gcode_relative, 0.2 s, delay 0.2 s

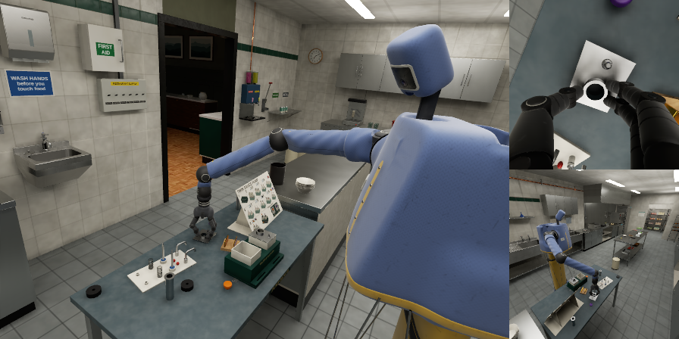R 893 -362 36, 0 0 -100, -94 -33 0, 35, tips 0 -29 177, 15 28 178, -15 28 178. Base. Camera 250 842 921, 28 -90 -34, -94 -32 8

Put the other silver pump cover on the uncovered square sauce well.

G91 G1 X-0.3 Y0.0 Z5.3 A0.0 B0.0 C0.0 S17.7
